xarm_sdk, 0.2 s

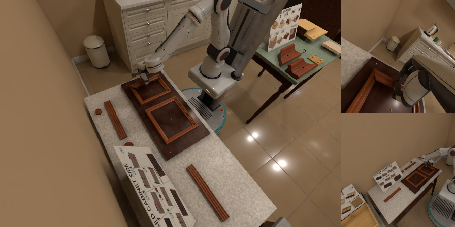R 527 -199 55, 0 0 -100, -23 -97 0, 0, tips 24 53 155, 26 81 157, 9 64 89, -14 60 80, -31 60 73. Base. Camera 907 449 873, -38 -35 -86, -76 64 7
arm.set_servo_cartesian([526.8, -198.7, 55.0, 179.8, -0.3, -13.2])
arm.set_gripper_position(0)
arm.move_thumb(24.0, 52.6, 154.8)
arm.move_index(25.7, 80.9, 156.6)
arm.move_middle(9.2, 64.4, 88.8)
arm.move_ring(-14.4, 60.1, 80.0)
arm.move_little(-31.3, 59.8, 72.8)
base.move(0.0, 0.0, 0.0)

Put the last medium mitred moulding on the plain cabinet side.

arm.set_servo_cartesian([524.8, -199.5, 49.3, 180.9, 0.0, -13.3])
arm.move_thumb(25.8, 61.7, 150.5)
arm.move_index(26.9, 72.2, 152.0)
arm.move_middle(9.2, 64.4, 88.7)
arm.move_ring(-14.8, 60.5, 79.9)
arm.move_little(-30.8, 59.8, 72.6)
